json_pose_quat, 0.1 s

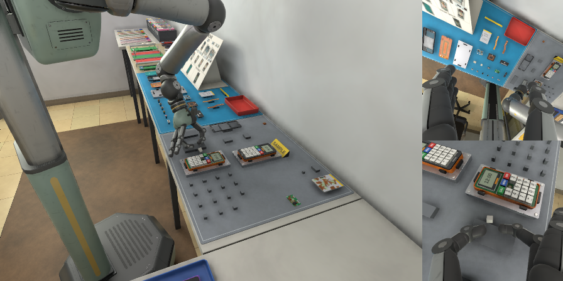R 338 -255 20, -1 -64 -77, -99 -7 7, 18, tips 0 -19 129, 23 103 129, 0 17 131, -23 102 130. L 595 53 429, 0 0 -100, 0 -100 0, 126, tips 0 76 145, 23 -74 147, 0 -74 147, -23 -74 147. Base. Camera -113 -866 557, 54 63 -56, 76 -65 0
{"right": {"position": [0.338, -0.255, 0.020], "rotation": [0.256, 0.698, -0.631, 0.224], "gripper": 0.018, "thumb": [0.000, -0.019, 0.129], "index": [0.023, 0.103, 0.129], "middle": [0.000, 0.017, 0.131], "ring": [-0.023, 0.102, 0.130]}, "left": {"position": [0.595, 0.053, 0.429], "rotation": [0.001, -1.000, 0.000, 0.001], "gripper": 0.126, "thumb": [0.000, 0.076, 0.145], "index": [0.023, -0.074, 0.147], "middle": [0.000, -0.074, 0.147], "ring": [-0.023, -0.074, 0.147]}, "base": [0.000, 0.000, 0.000]}

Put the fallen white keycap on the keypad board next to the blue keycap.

{"right": {"position": [0.340, -0.258, 0.019], "rotation": [0.261, 0.693, -0.632, 0.226], "gripper": 0.019, "ring": [-0.023, 0.102, 0.129]}}
